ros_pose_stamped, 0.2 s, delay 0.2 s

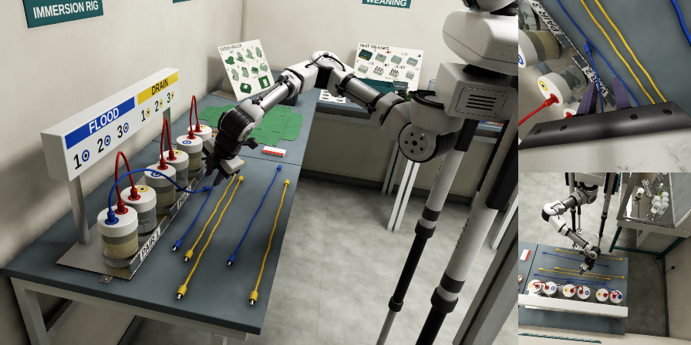R 783 53 121, 35 -28 -89, -79 41 -45, 28. Camera 484 960 668, 16 -86 -48, -97 -22 8
pose: {position: {x: 0.7834, y: 0.0531, z: 0.1206}, orientation: {x: -0.497, y: 0.836, z: -0.219, w: 0.082}}
gripper: {position: 0.0277}

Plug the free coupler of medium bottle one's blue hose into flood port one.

pose: {position: {x: 0.8093, y: -0.0179, z: 0.0763}, orientation: {x: -0.609, y: 0.766, z: -0.205, w: 0.022}}
